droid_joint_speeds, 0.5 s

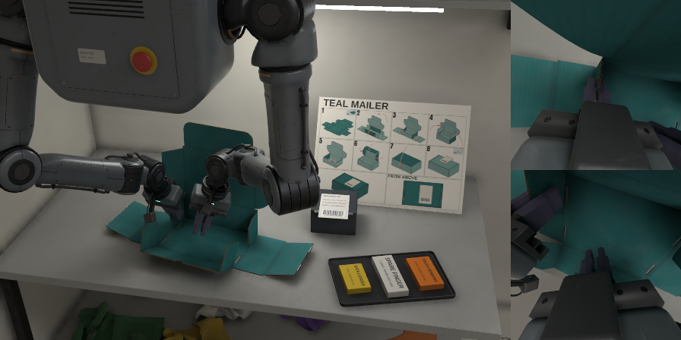R joints -5 6 -36 84 -41 -58 55, 262 40 60, -4 36 -93, 34 -87 -35, 10. L joints -21 11 -27 92 14 -41 11, 335 143 42, 47 -6 -88, -12 -99 1, 7. Torso joints 667. Base. Camera -949 -537 994, 82 28 -50, 31 -95 -3

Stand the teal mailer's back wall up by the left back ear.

[-0.06, 0.24, -0.08, 0.53, -1.00, -0.62, -0.37, 0.89, -0.01, 0.00, -0.01, -0.01, 0.01, 0.03, -0.01, 1.00, 0.002, 0.000, 0.000, 0.000]
